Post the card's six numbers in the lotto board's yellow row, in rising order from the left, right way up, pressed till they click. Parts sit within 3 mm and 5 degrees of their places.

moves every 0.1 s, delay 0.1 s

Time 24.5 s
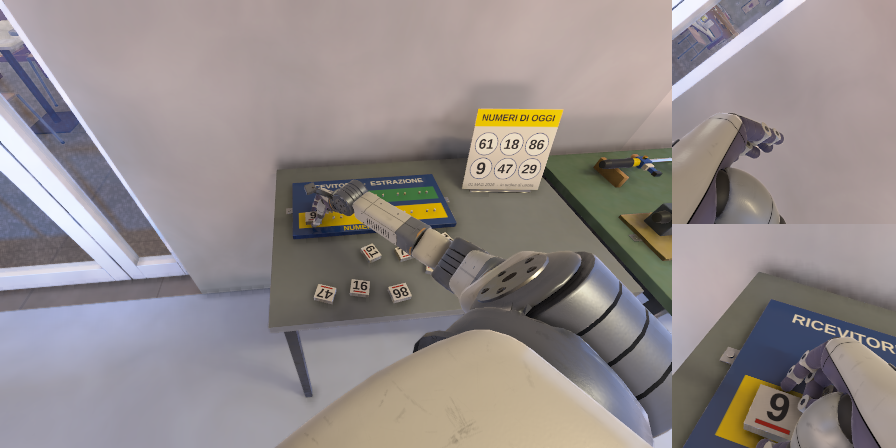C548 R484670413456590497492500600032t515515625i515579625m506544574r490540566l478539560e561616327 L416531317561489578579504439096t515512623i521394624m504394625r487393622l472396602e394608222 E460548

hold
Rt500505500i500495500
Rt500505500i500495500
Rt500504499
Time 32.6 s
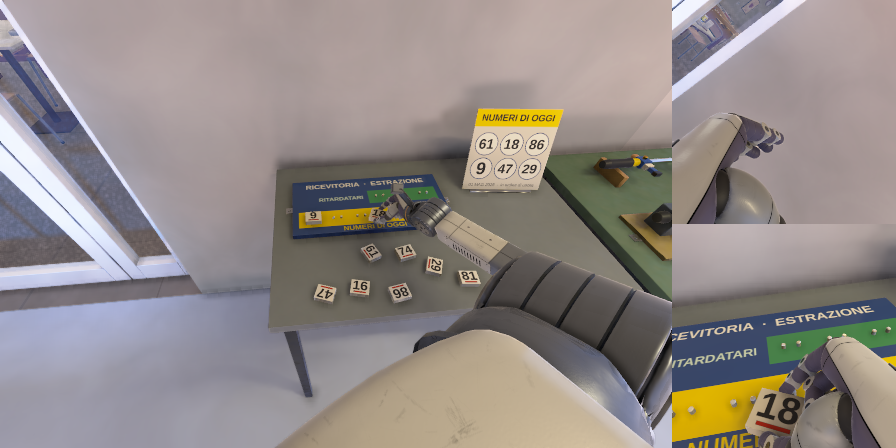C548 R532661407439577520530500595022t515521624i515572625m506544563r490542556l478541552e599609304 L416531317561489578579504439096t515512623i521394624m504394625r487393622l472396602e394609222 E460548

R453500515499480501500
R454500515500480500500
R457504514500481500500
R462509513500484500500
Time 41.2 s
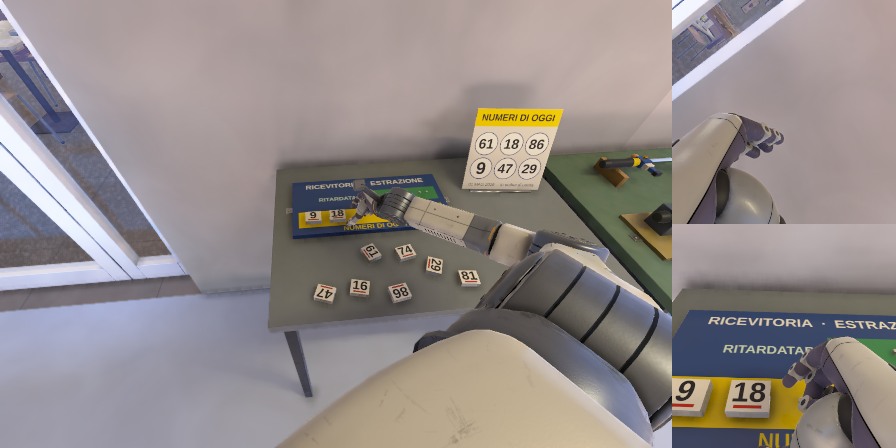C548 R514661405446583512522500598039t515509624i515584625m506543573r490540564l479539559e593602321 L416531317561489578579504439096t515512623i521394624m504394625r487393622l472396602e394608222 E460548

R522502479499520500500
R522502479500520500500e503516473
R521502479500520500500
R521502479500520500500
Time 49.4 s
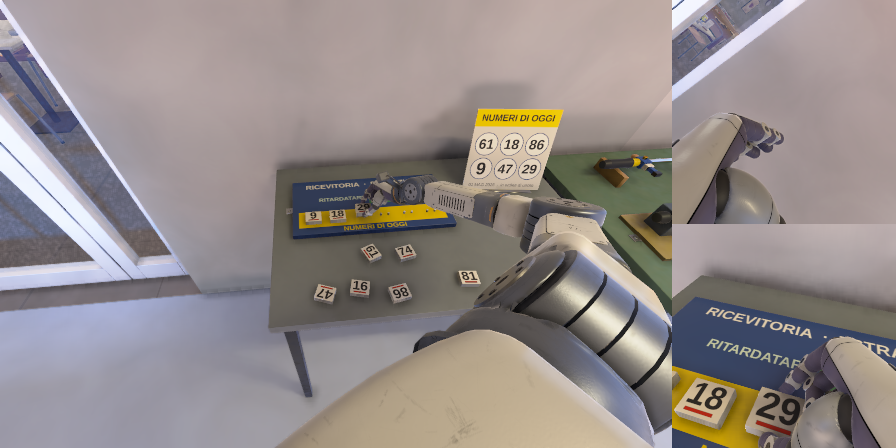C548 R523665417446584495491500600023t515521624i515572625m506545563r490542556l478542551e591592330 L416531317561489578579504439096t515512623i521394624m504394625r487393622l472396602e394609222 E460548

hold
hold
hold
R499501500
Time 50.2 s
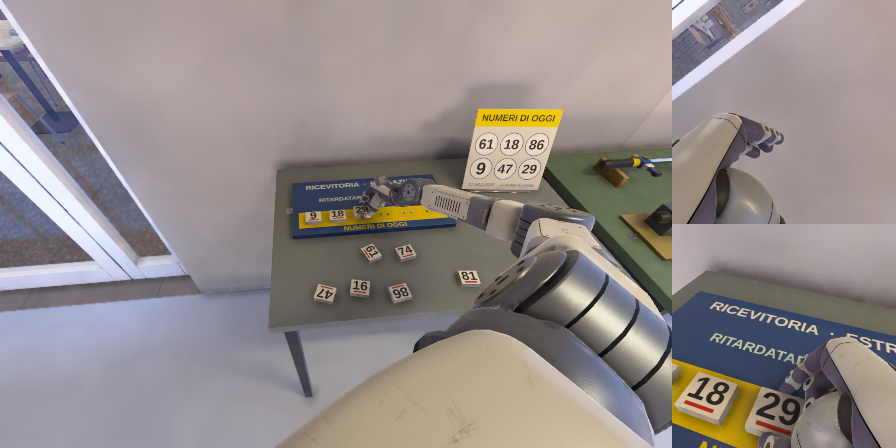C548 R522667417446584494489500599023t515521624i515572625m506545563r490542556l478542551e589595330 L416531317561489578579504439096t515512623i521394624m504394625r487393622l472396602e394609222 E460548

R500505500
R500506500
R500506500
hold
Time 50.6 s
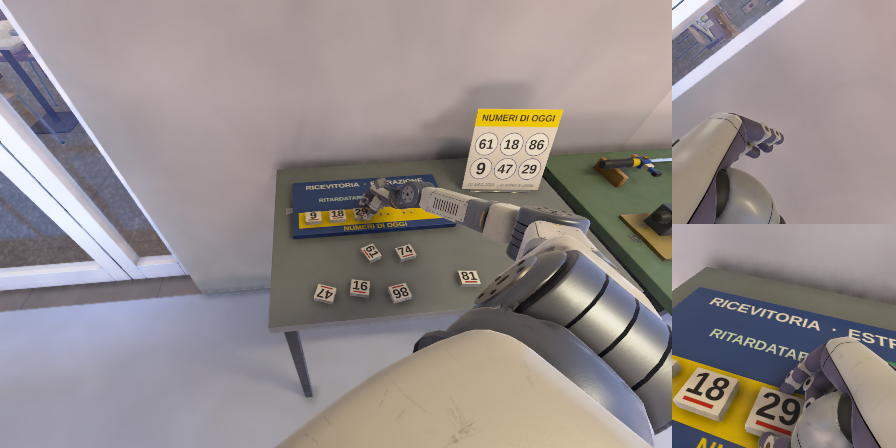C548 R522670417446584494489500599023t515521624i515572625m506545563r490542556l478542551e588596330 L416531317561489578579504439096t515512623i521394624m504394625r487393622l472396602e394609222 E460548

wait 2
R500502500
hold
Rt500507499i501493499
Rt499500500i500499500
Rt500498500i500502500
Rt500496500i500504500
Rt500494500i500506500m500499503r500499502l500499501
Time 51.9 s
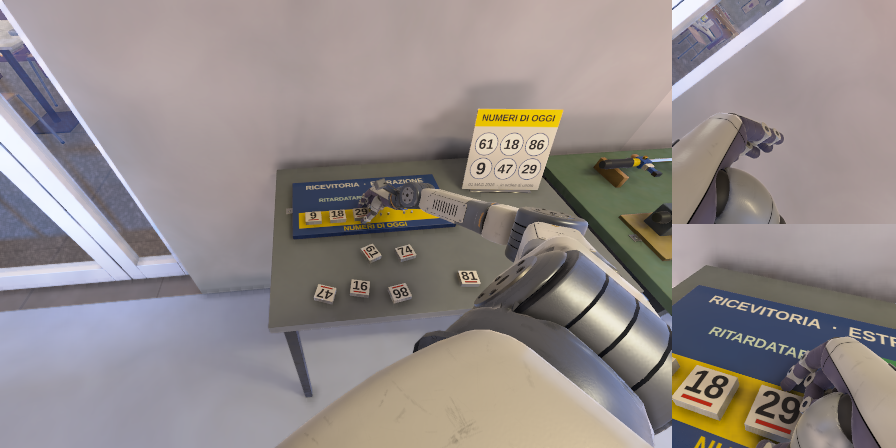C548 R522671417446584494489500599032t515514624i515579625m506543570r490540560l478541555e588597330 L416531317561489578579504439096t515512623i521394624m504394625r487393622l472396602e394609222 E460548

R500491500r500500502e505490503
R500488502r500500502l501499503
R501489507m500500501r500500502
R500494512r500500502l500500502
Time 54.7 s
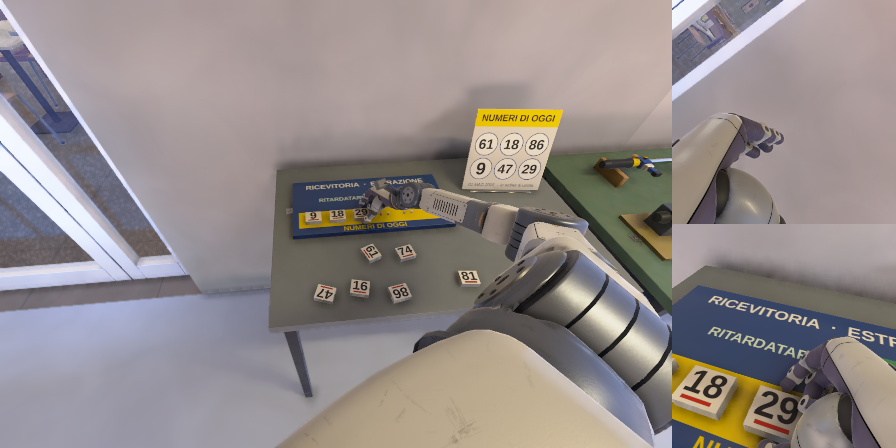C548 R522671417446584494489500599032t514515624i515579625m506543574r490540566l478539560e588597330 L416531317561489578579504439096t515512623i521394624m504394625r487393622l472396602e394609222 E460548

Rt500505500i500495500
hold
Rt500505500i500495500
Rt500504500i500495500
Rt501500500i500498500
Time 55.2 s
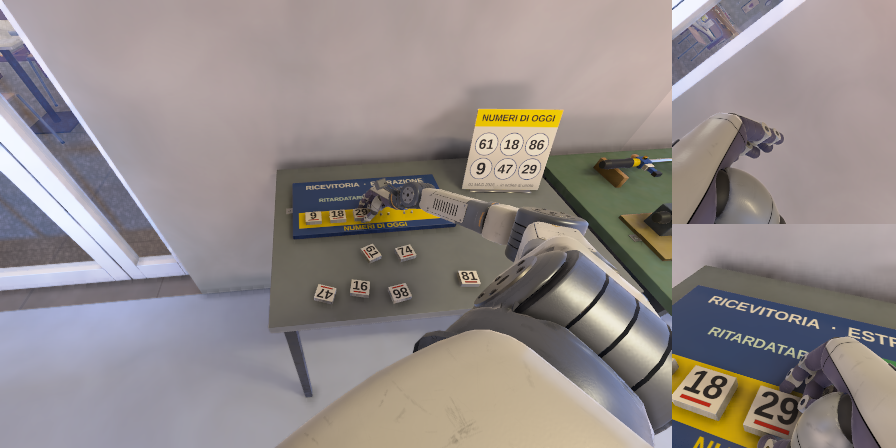C548 R523671417446584494489500599026t515518624i515575625m506543574r490540566l478539560e588597330 L416531317561489578579504439096t515512623i521394624m504394625r487393622l472396602e394609222 E460548

Rt501505499i501494499m500500499r500501499l501500499
Rt501510498i501489497m500500497r500500497l501500497
Rt501514498i502487497
Rm500500497r500500497
R500498500t501514498i502487498m500500497r500500497l501500498e502495502
R500496500m500500497l501500498
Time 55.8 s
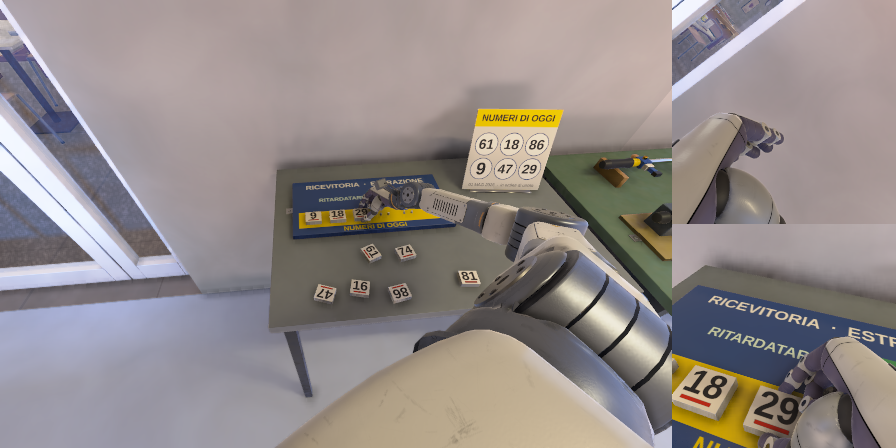C548 R523671417446584494489500599022t515520624i516572625m506543571r490540563l479539557e588597330 L416531317561489578579504439096t515512623i521394624m504394625r487393622l472396602e394609222 E460548

Ri501486497m500500497r500500497l500500498
Rm500500497r500500497l500500498
hold
Ri501488497m500500497r500501498l500501498
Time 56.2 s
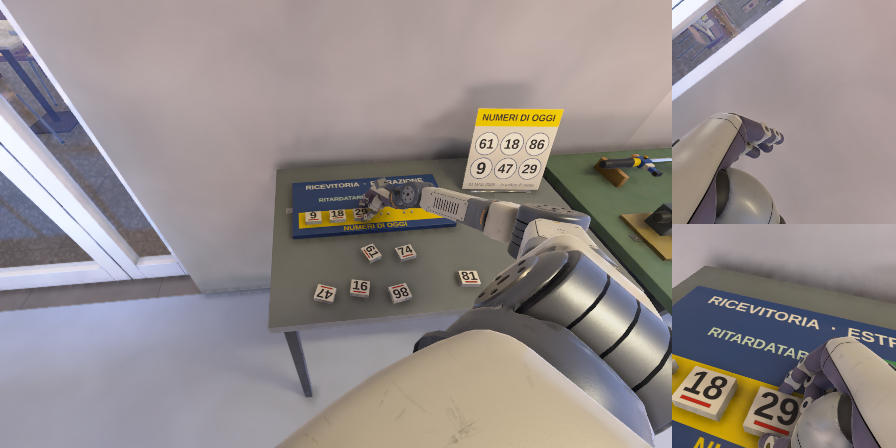C548 R522670417447584494489500599022t515520624i515571625m506543568r490540560l479539555e588595330 L416531317561489578579504439096t515512623i521394624m504394625r487393622l472396602e394608221 E460548

hold
Rt501506499i501494499m500500499l500500499
Rt501500500i501500500m500500502r500499501l500499501
R501495500t500498500i500502500m500500502
R500488499t500496500i500504500
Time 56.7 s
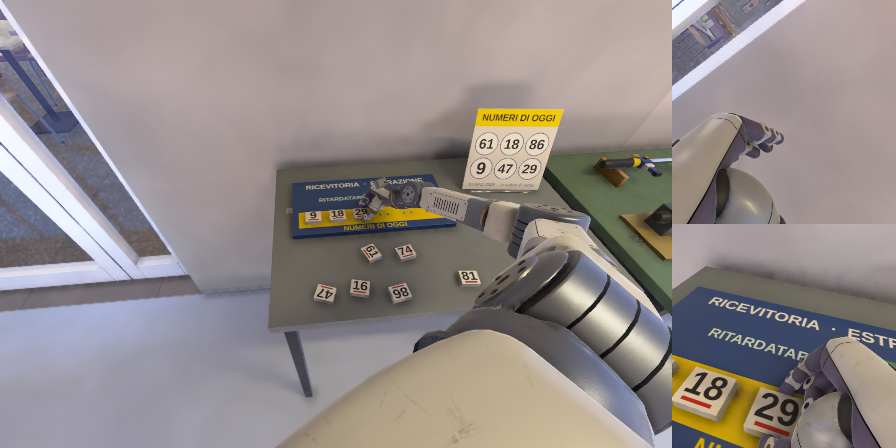C548 R522670417446584494489500599024t514519624i515572625m507543566r491540558l478539553e588595330 L416531317561489578579504439096t515512623i521394624m504394625r487393622l472396602e394608221 E460548

R498482494500497500500t501491500i500511500m500500502r500500502l501500502
R494480484500491501500t501487500i500515500m500500505r500500503l501499502
R490484477500485501500t501490500m500500506l501499503
R487491472499482502500i500506500m500500505r500500502l500500502
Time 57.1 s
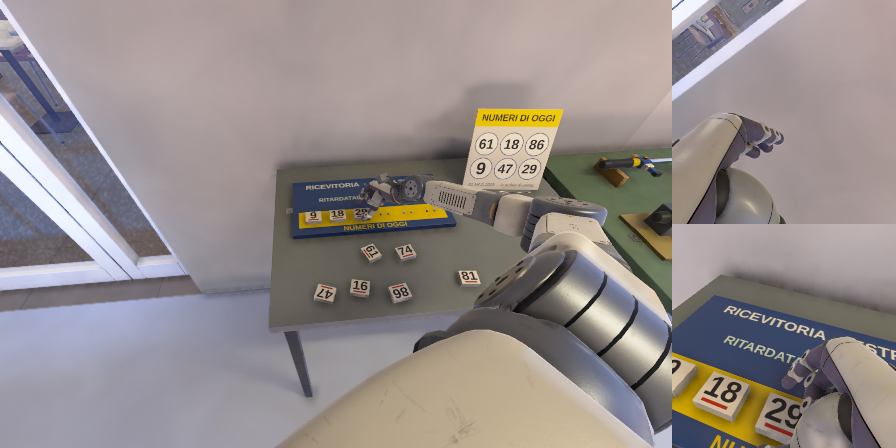C548 R521662413446584490481500598041t515508625i515585625m507543570r491539561l479539555e592591331 L416531317561489578579504439096t515512623i521394624m504394625r487393622l472396602e394608222 E460548

R486498470499481502500r500500502l500500502
R486501470499481502500m500500502r500500502l500500502
R485501470499480502500r500500502
R485502470499480501500
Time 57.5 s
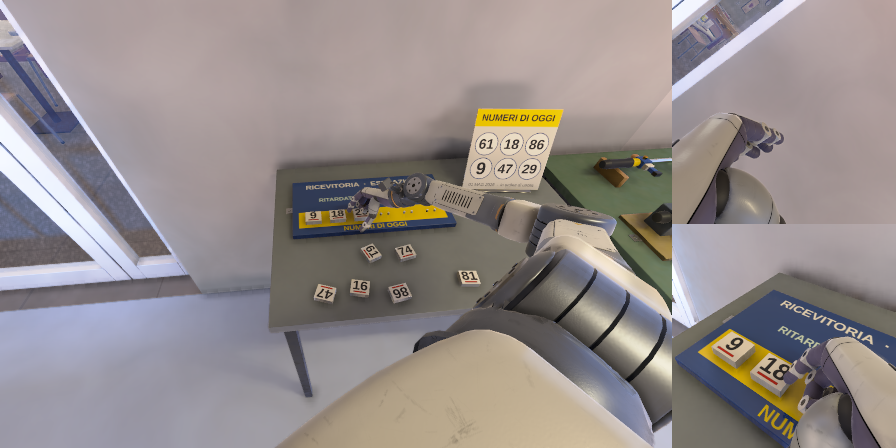C548 R516661401449583475456500590046t515505624i515589625m506543574r491539563l479538558e594593328 L416531317561489578579504439096t515512623i521394624m504394625r487393622l472396602e394608222 E460548

R485502470499481501500r499500502l500501501
R486502471499481501500
R485502470499480502500r500501501
R485502470499481502500r500501501l500500501
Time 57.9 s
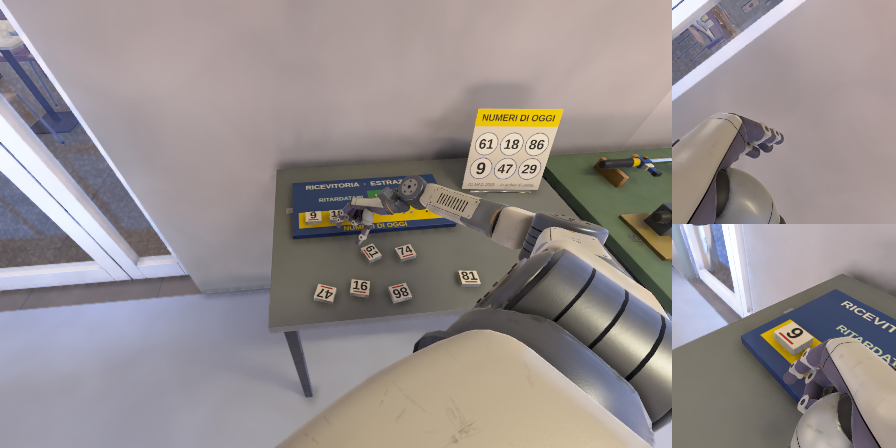C548 R511662389456582463436500577046t515505624i515589625m506543574r490539565l479539559e593596326 L416531317561489578579504439096t515512623i521394624m504394625r487393622l472396602e394608222 E460548

R485502470498481501500
R485502470498481501500
R485501470498481501500e490504505
R485501469498481501500
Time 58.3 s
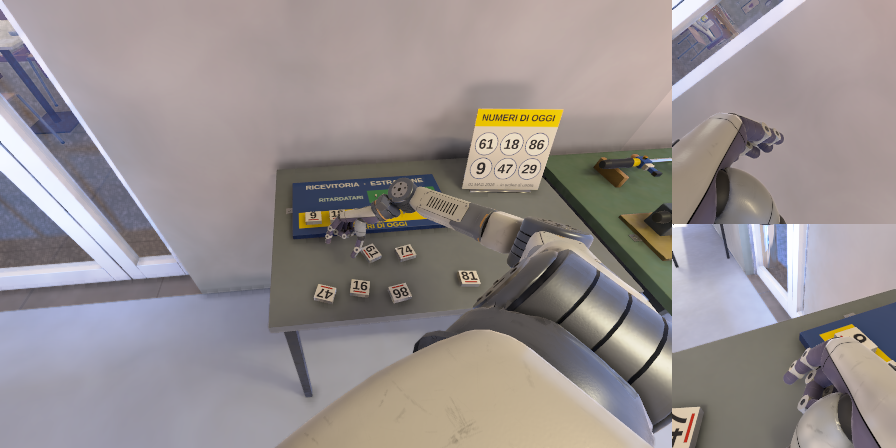C548 R504663375467580450416500555046t515505624i515588625m506543574r490540566l478539560e589600327 L416531317561489578579504439096t515512623i521394624m504394625r487393622l472396602e394608222 E460548

R485501471499481501500
R486502473499483500500
R488502478499486500500
R492501484499490500500
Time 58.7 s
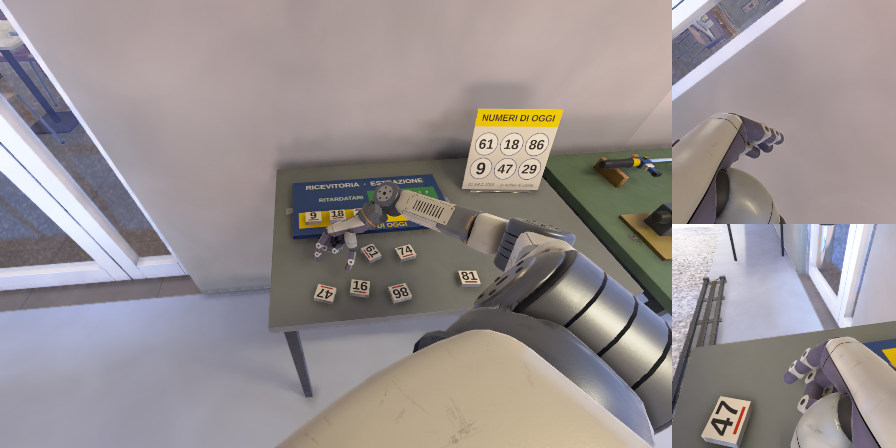C548 R499663363480579442405500532046t515505624i515588625m506543574r490540566l478539560e585602328 L416531317561489578579504439096t515512623i521394624m504394625r487393622l472396602e394609222 E460548

R496500491499494500500
hold
hold
hold
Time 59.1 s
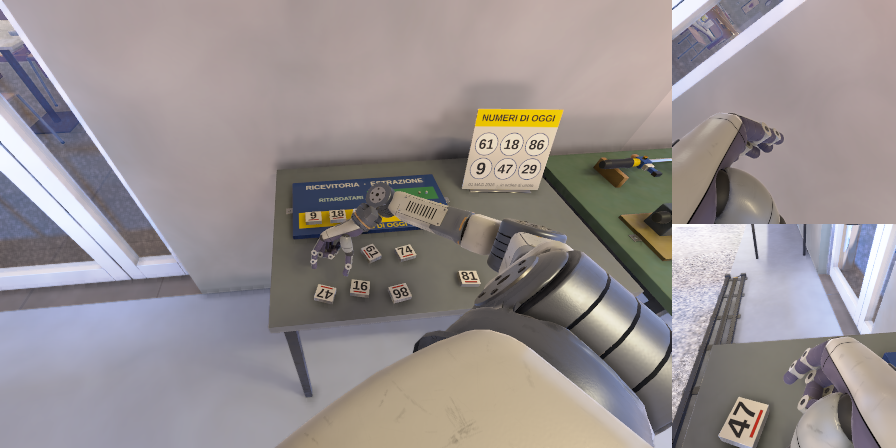C548 R498663360485578440403500525046t515505624i515589625m506543574r490540566l478539560e582603329 L416531317561489578579504439096t515512623i521394624m504394625r487393622l472396602e394609222 E460548

R498503494t500502500i501498500
R496506488t500507500i501493500m500500499r500500499l501500499
R494511479t500502500i500498500m499500500r500500499l501500500
R493516475t500507500i500493500m500500499l500500499
R495521478t500499500i500501500m500500501r500500501l500500501
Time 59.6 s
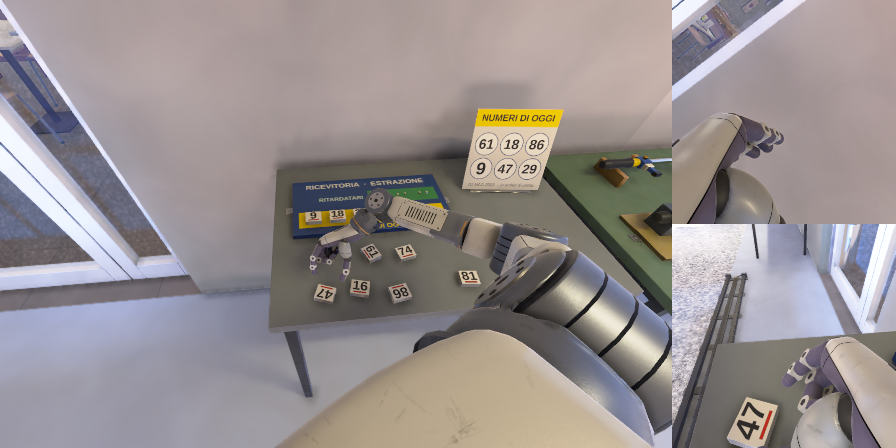C548 R496666356485578440403500525039t515509625i515584625m506543574r490540565l479539559e583604327 L416531317561489578579504439096t515512623i521394624m504394625r487393622l472396602e394609222 E460548

R497521488l500500501
R499517496t500498500i500503500l501500500
R500512499
R500506500
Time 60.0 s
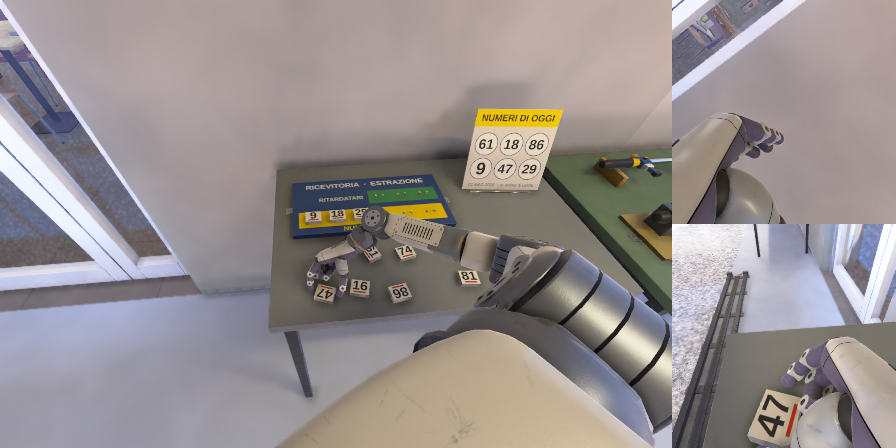C548 R495674349485578440403500525040t515509625i515584625m506543575r490540566l479539560e583608324 L416531317561489578579504439096t515512623i521394624m504394625r487393622l472396602e394609222 E460548

hold
R500500500
hold
hold
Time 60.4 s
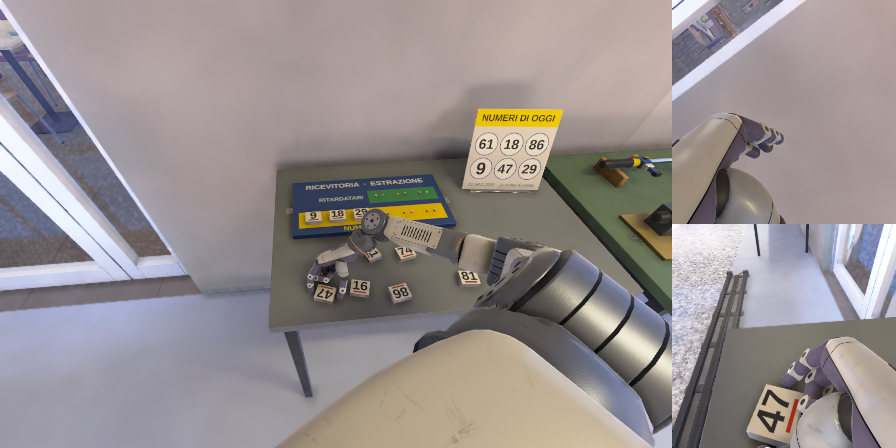C548 R495675349485578440403500525040t515509625i515585626m506543575r490540566l479539560e582609324 L416531317561489578579504439096t515512623i521394624m504394625r487393622l472396602e394609222 E460548

hold
Re498507494
Re495514488
Re494517485
Rt500503500i500497500e493516486
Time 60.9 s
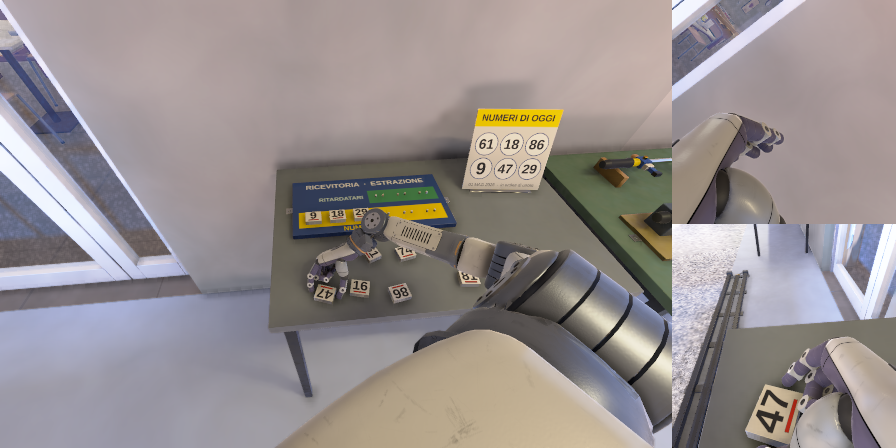C548 R495675349485578440403500525040t515509625i515585626m506543575r490540566l479539560e581611322 L416531317561489578579504439096t515512623i521394624m504394625r487393622l472396602e394609222 E460548

R500500500t500502500i500496500
Rt500505500i500495500m500500499r500500499l500500499
R500500501t500507500i500495500l499500500
Rt500509500i500495500
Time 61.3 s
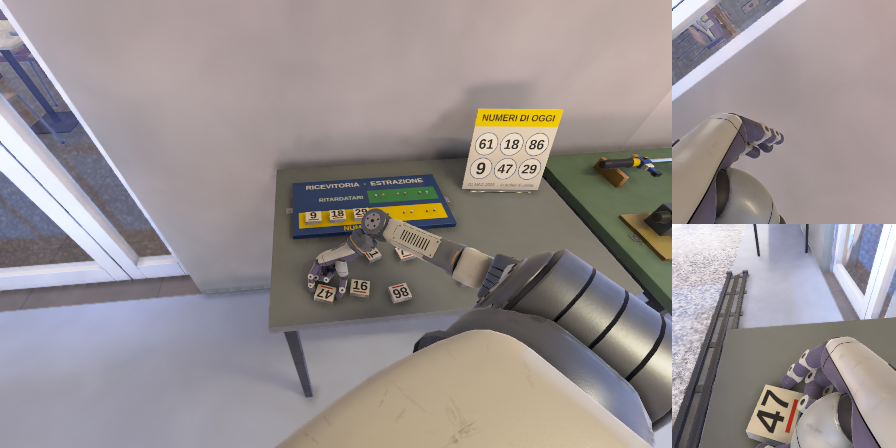C548 R495675349485578440403500525036t515511625i515581626m506543575r490540566l479539559e580615318 L416531317561489578579504439096t515512623i521394624m504394625r487393622l472396602e394608222 E460548

Rt500503500i500495500l500500501
R500499500t500500499i500498500
R500493500t500505499i500492499m500500499r500500499l501500499
R501485500t501512498i501488498m500500497r500500497l501500497
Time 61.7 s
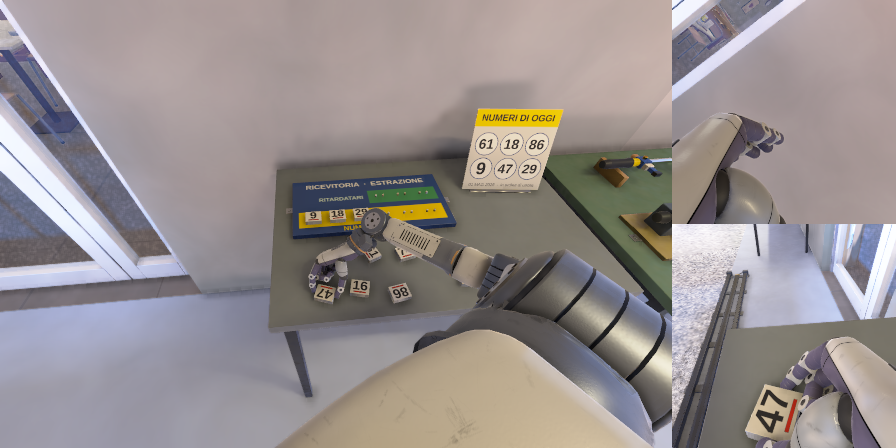C548 R495675350485578440403500525030t515515625i515578626m506543574r490540566l478539560e579615318 L416531317561489578579504439096t515512623i521394624m504394625r487393622l472396602e394608222 E460548

R503474504500504501500t501514498i501486498
R507466508500509501500t501516498i502486498m500500497r500500497l501500497
R511470512500514500500i502485498m500500497r500500497l501500497
R513482514499518500500m500500497
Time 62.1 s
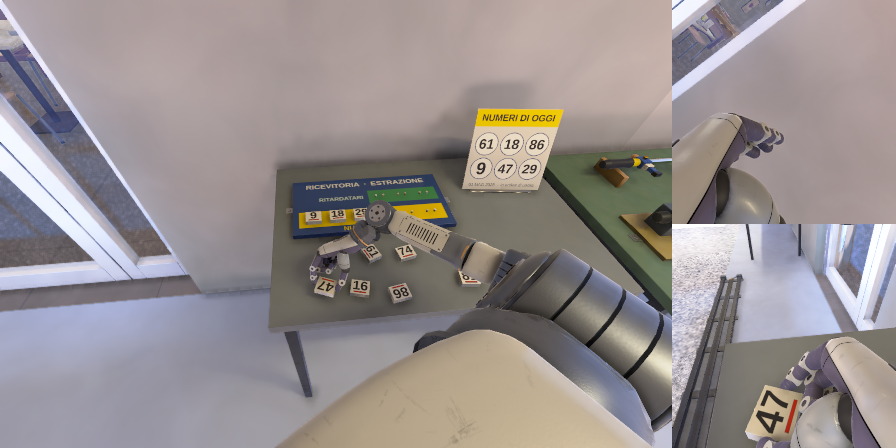C548 R496666351481578441405499530028t515516624i515576625m506543571r490540563l479539557e585611318 L416531317561489578579504439096t515512623i521394624m504394625r487393622l472396602e394608222 E460548

R513494516499520500500m500500497r500500497l500500498
R514498517500520500500i501485497m500500497r500501497l500500498
R514500516500520500500
R514501516500520500500m500500497r500501498l500501498
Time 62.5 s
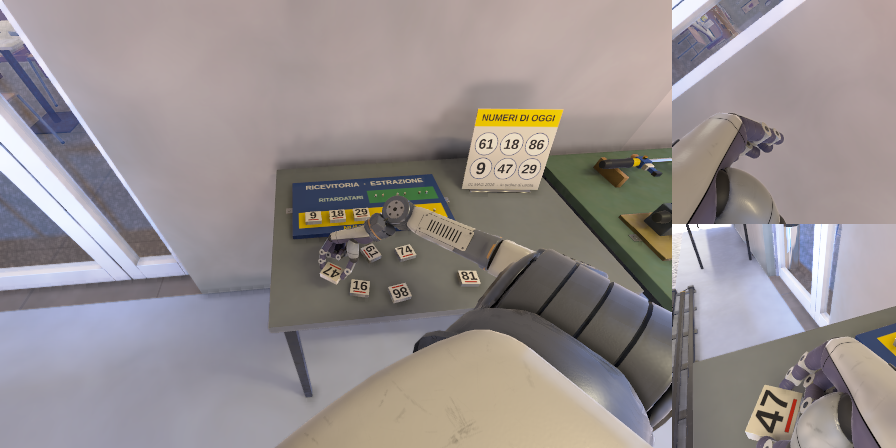C548 R500661357468578446414500551028t515517624i516576626m506543567r490540560l479539554e594607315 L416531317561489578579504439096t515512623i521394624m504394625r487393622l472396602e394608222 E460548

R513501516500520500500
R513500515500520500500
R513500515500520500500m500501498r499501499l500501499
R513500516500521500500
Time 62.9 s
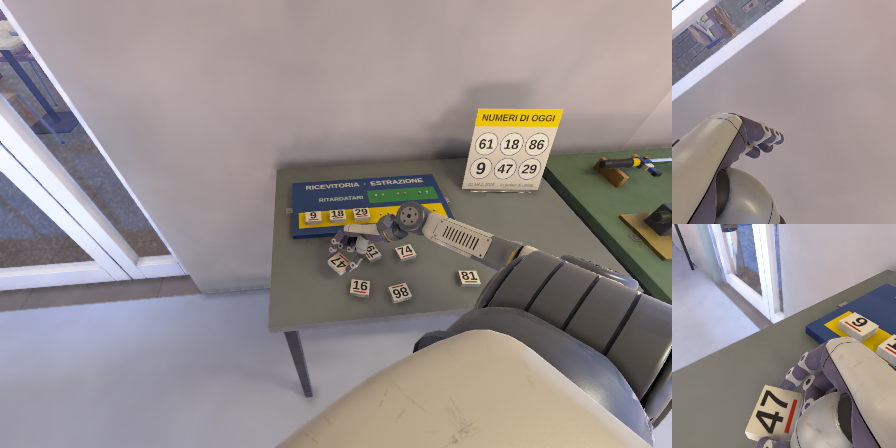C548 R505661365453578459434500575028t515517624i515576625m506543564r491541557l479540552e600605310 L416531317561489578579504439096t515512623i521394624m504394625r487393622l472396602e394608222 E460548

R513500516500520500500
R513500515500520500500m500501500r500502499l500501499e508497490
R512501514500520500500
R512501514500520500500
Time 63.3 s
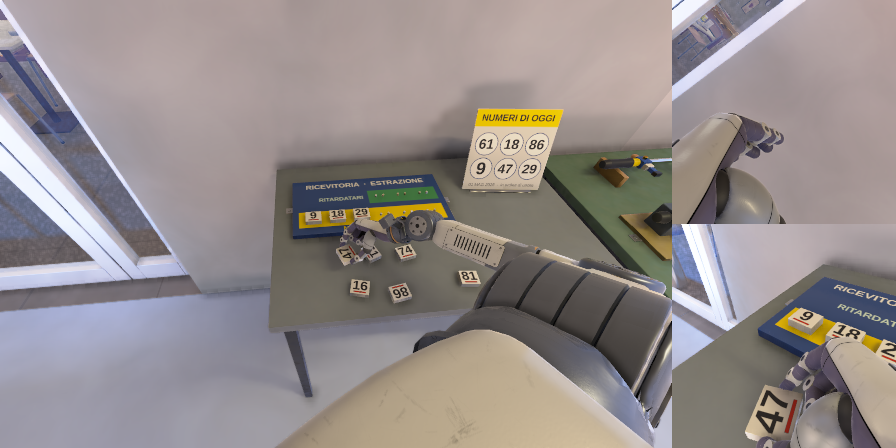C548 R510661372443578473458500591029t515517624i515576625m506545563r490542556l478541551e604602306 L416531317561489578579504439096t515512623i521394624m504394625r487393622l472396602e394608222 E460548

R512500515500520500500
R512500516500520500500
R512500515500521500500
R512500515500521499500
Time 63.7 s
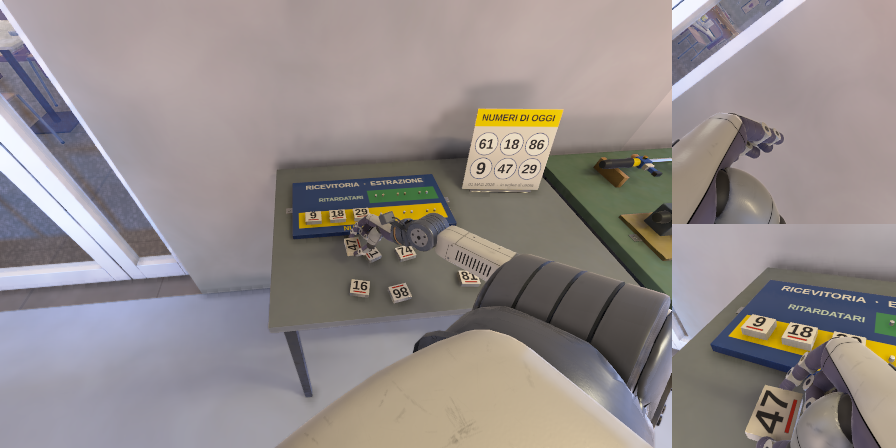C548 R515661378438578490485500599029t515517624i515576625m506545563r490543556l478542551e602608298 L416531317561489578579504439096t515512623i521394624m504394625r487393622l472396602e394608222 E460548

R512500515500521499500
R511500516500520500500
R511501515500520500500
R511501515500520499500
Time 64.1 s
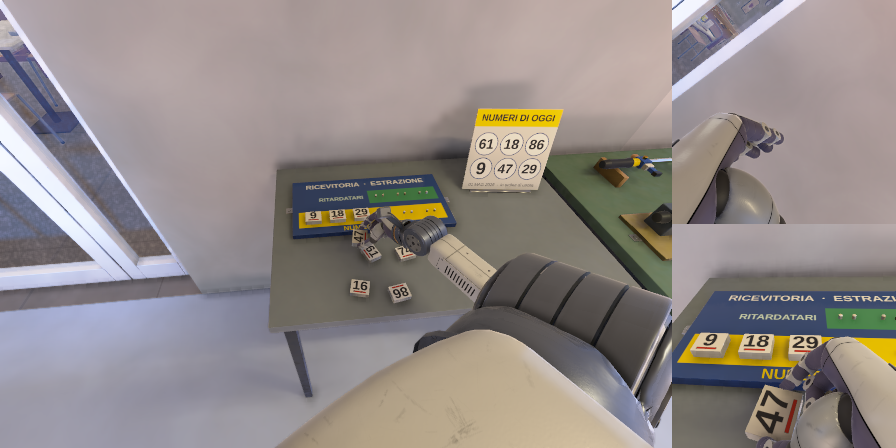C548 R520661385438578508513501599029t515517624i515576625m506545563r490543556l478542551e592621287 L416531317561489578579504439096t515512623i521394624m504394625r487393622l472396602e394608222 E460548

R510501515500520499500
R510500515500520500500
R510500515500520500500
R510500515500520499500
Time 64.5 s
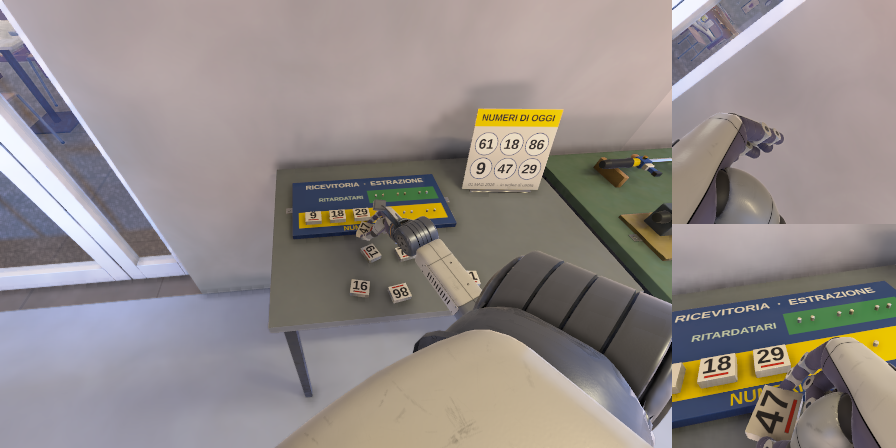C548 R524661392442578525541501591029t515517624i515576625m506545563r490543556l478542551e577631282 L416531317561489578579504439096t515512623i521394624m504394625r487393622l472396602e394608222 E460548

R510500516500520499500
R510501516500520500500e466509505
R509501516500520500500e475505510
R510500516500521499500e481502514
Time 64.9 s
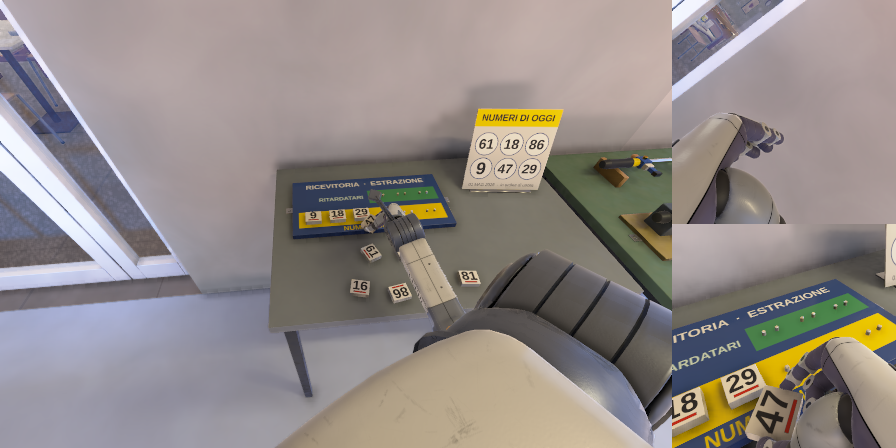C548 R529661399452578539564501577029t515517624i515576625m506545563r490543556l478542551e562636282 L416531317561489578579504439096t515512623i521394624m504394625r487393622l472396602e394608222 E460548

R510500516500521499500e484501517
R509500516500520500500e485499519
R509500516500520500500e487498521
R509499516500520499500e483497522
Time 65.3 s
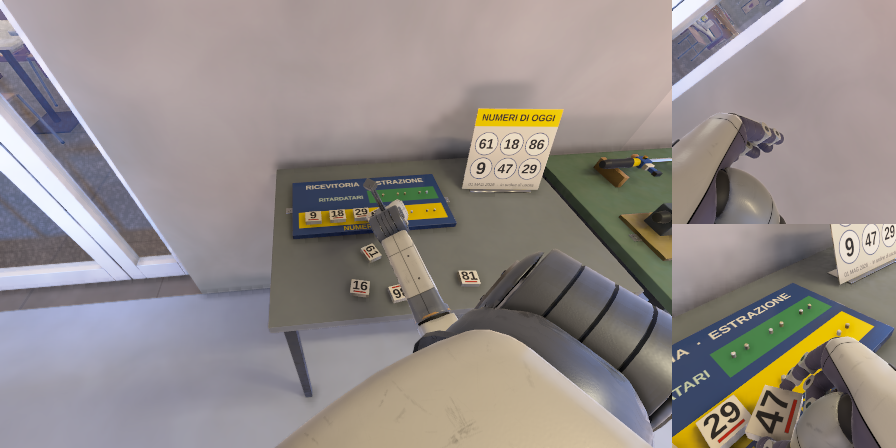C548 R534661406465578552583501555029t515517624i515576625m506545563r490543556l478542551e555636289 L416531317561489578579504439096t515512623i521394624m504394625r487393622l472396602e394608222 E460548

R510500517500520499500
R509500517500520500500e477495524
R508504516500519500500e482493525
R508508515500518500500e487491526
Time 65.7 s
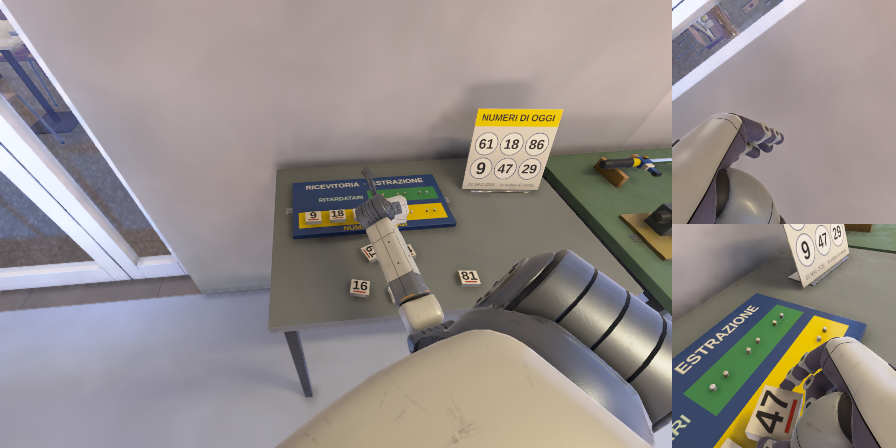C548 R538661413481578559595501530029t515517624i515576625m506545563r490543556l478542551e547635298 L416531317561489578579504439096t515512623i521394624m504394625r487393622l472396602e394608222 E460548

R506513511500513500500e491493519
R504515506500508500500e494496511
R502512502
hold
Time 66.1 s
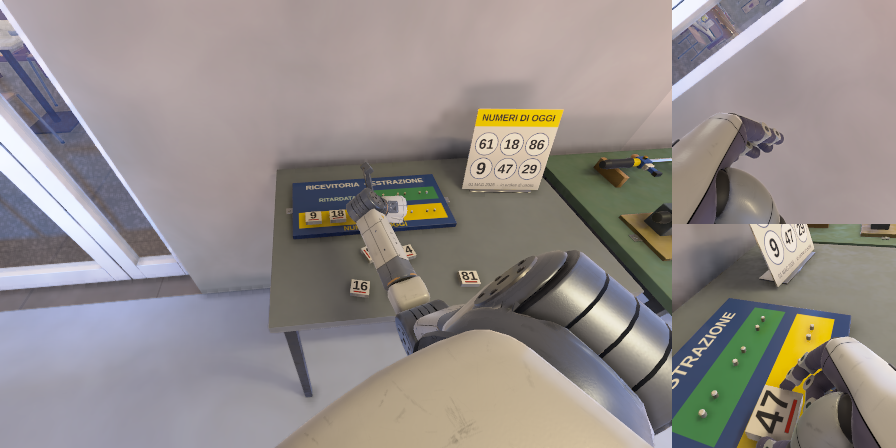C548 R541666418493578562599501511029t515517624i515576625m506545563r490543556l478542551e543632305 L416531317561489578579504439096t515512623i521394624m504394625r487393622l472396602e394609222 E460548

hold
hold
hold
R500501499
R500502498500501499500
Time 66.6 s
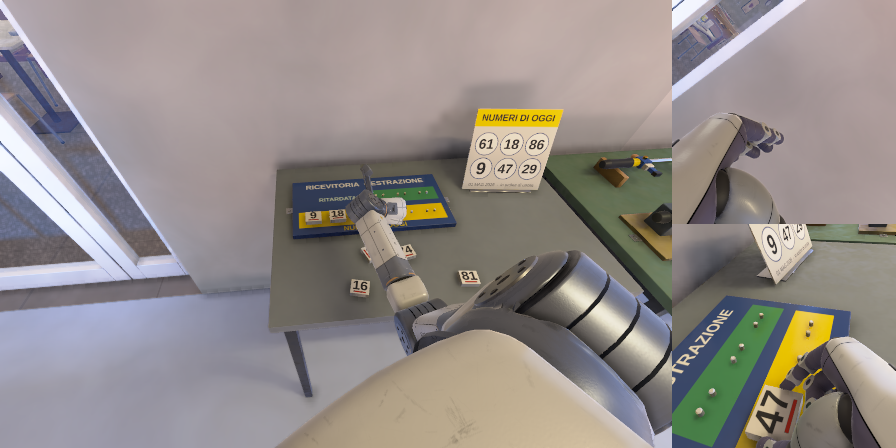C548 R541667418493578562599501511029t515517624i515576625m506545563r490543556l478542551e543632306 L416531317561489578579504439096t515512623i521394624m504394625r487393622l472396602e394608222 E460548

R500503498
R500503500
R500504500
R500505500
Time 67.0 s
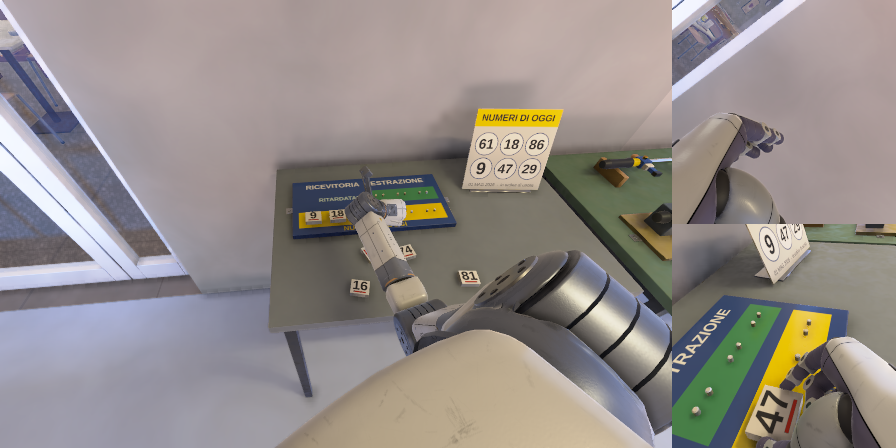C548 R541668417494578562600500510029t515517624i515576625m506545563r490543556l478542551e542632305 L416531317561489578579504439096t515512623i521394624m504394625r487393622l472396602e394608222 E460548

R500506500
R500506500
hold
hold
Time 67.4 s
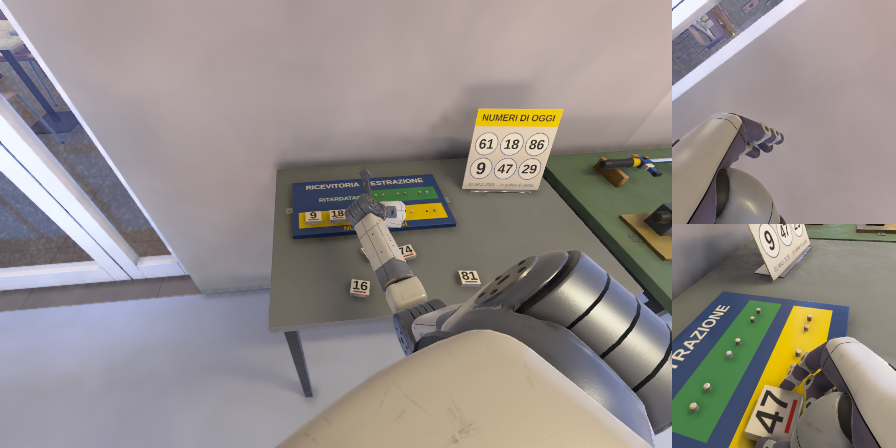C548 R541670417494578562600500510029t515516624i515576625m506545563r490543556l478542551e542632305 L416531317561489578579504439096t515512623i521394624m504394625r487393622l472396602e394608222 E460548

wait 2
Rt500508499i501493499
Rt500501500i500500501
Rt500498500i500502500
Rt500496500i500504500
Rt500494500i500506500m500499503r500499502l500499501
Rt499495500i500505500m500499507r500496504l501498505
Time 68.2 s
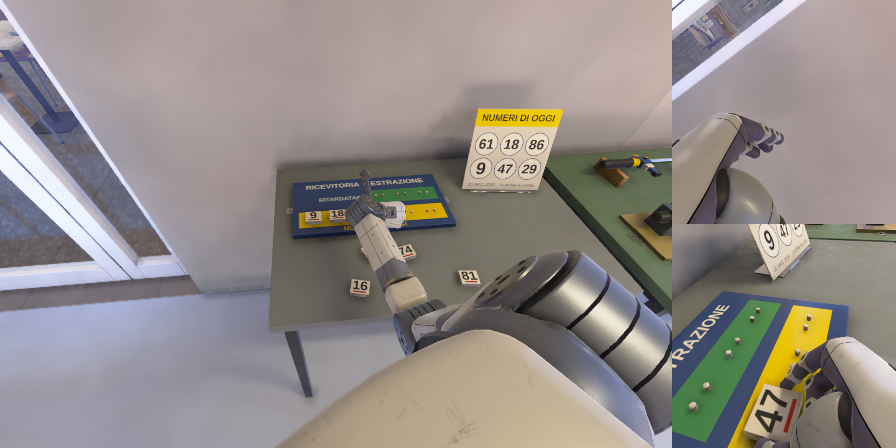C548 R541670417494578562600500510033t516514624i515578626m506545563r490543556l478542551e542633305 L416531317561489578579504439096t515512623i521394624m504394625r487393622l472396602e394608222 E460548

Rt499497500m500498507r500499505l500499504
Rt499500500m500499507r500499503l501498504
R500496500m500500505r500501505l501499504
R500491501499500500500l501499504
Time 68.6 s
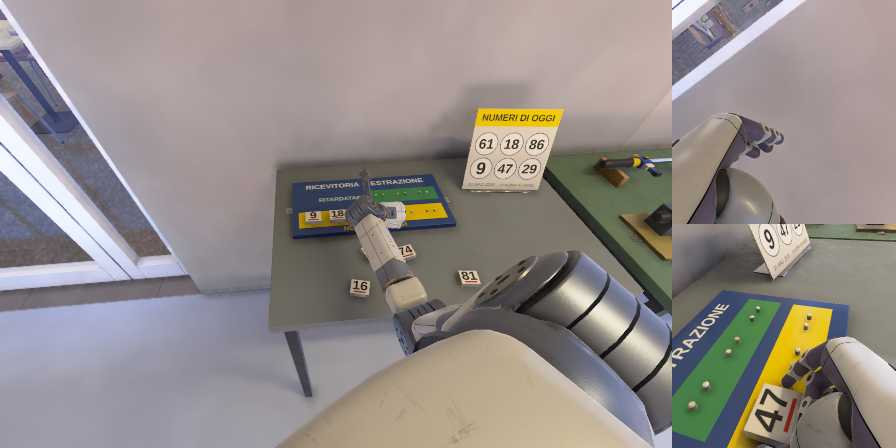C548 R541670417494578562600500510039t515510625i515583626m506543570r490541560l478540555e542633305 L416531317561489578579504439096t515512623i521394624m504394625r487393622l472396602e394608222 E460548

R503488502498500500500
R506489503496500500500m500500501r500500502
R513493503495500500500l500500501
R521497504495500499500r500499501
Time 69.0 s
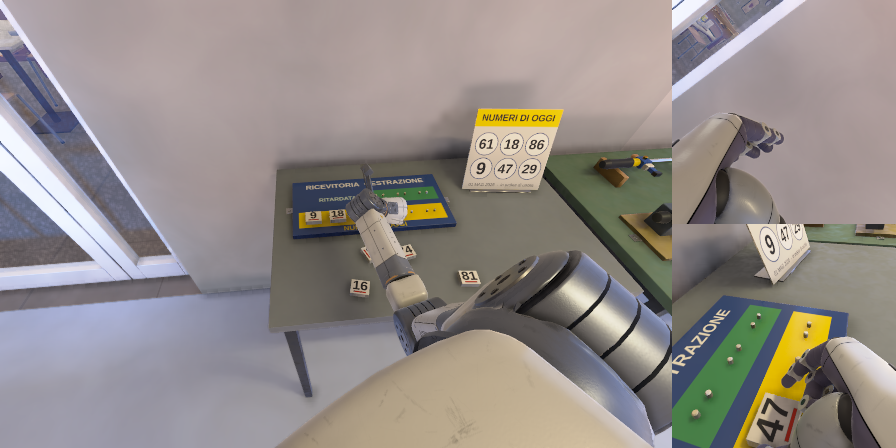C548 R542667418494579561600500510038t515510625i515583626m506544574r490541564l479539559e542632306 L416531317561489578579504439096t515512623i521394624m504394625r487393622l472396602e394608222 E460548

R522501503496500499500r500499501
R516506502498500500500
R507510500
R502515499
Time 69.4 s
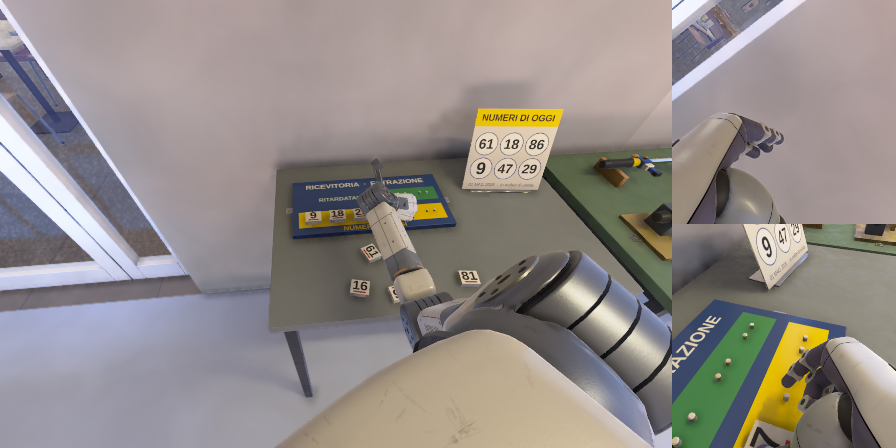C548 R549667419495583556600500510038t515510625i515583626m506544574r490540566l479539560e545631308 L416531317561489578579504439096t515512623i521394624m504394625r487393622l472396602e394608222 E460548

R500520499
R500523501
R500524502t493503500
hold
